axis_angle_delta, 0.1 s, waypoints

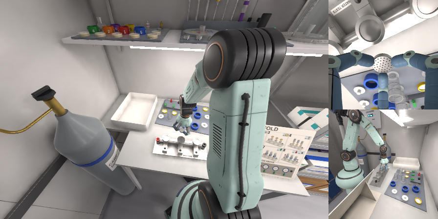R 361 -143 119, 1 -1 -100, 100 -5 1, 29, tips 0 -24 132, 20 11 132, -18 10 132. Base. Camera 40 170 724, 63 -35 -69, -48 -87 0

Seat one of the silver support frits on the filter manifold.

position: 1.7 9.3 1.0; rotation: 0.02 0.00 1.00 23.4; gripper: 1.5; thumb: 0.0 0.5 -0.3; index: -0.8 -0.5 -0.4; middle: 0.7 -0.4 -0.4
base: 0.0 0.0 0.0
